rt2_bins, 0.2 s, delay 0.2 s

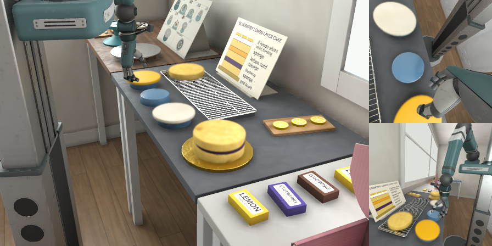R 192 465 951, 38 46 -80, -51 -62 -60, 52, tips 15 14 124, 21 80 125, 4 80 125. Camera 269 -979 1469, 6 89 -46, 100 -7 -1

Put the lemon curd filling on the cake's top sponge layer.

0 123 134 126 129 128 130 118 128 128 128 128 128 128 128 128 128
